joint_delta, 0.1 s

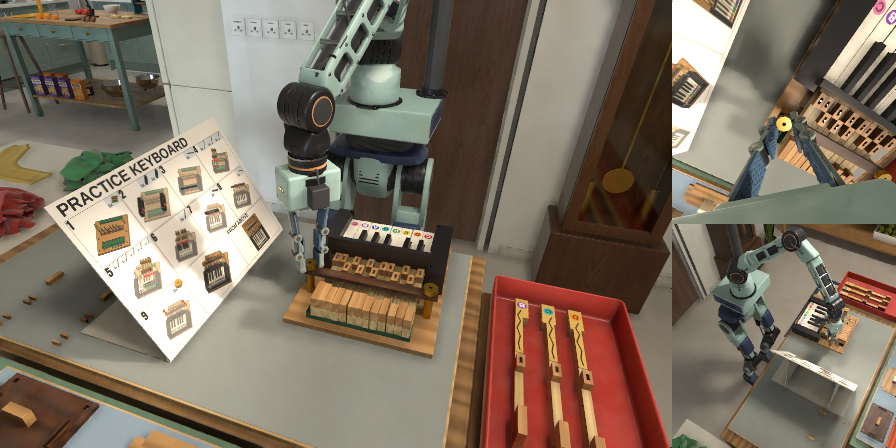R joints -27 49 -32 95 34 45 111, 567 39 102, 3 0 -100, -75 66 -2, 23. Torso joints 437. Base. Camera 1144 308 579, -79 -30 -54, -35 94 0

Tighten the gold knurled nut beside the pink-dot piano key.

R467515450500548523692515 B500500500
